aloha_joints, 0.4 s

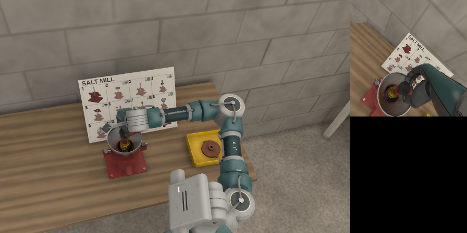R joints 97 42 -90 111 59 -88 84, 569 -106 1016, 0 0 -100, 96 -28 0, 32, tips 12 23 124, 24 69 125, 6 70 126, -10 43 56, -22 42 51. Torso joints 669. Base. Camera -87 302 2153, 42 -43 -80, -61 -78 10
[1.685, 0.737, -1.579, 1.929, 1.026, -1.538, 1.474, 0.33, 0.012, 0.023, 0.124, 0.024, 0.069, 0.125, 0.006, 0.070, 0.126, -0.010, 0.043, 0.056, -0.022, 0.042, 0.051, 0.669, 0.000, 0.000, 0.000]

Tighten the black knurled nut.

[1.745, 0.848, -1.502, 2.098, 1.140, -1.523, 1.325, 0.54, 0.014, 0.011, 0.124, 0.024, 0.082, 0.125, 0.006, 0.082, 0.125, -0.010, 0.041, 0.059, -0.021, 0.039, 0.055, 0.670, 0.000, 0.000, 0.000]
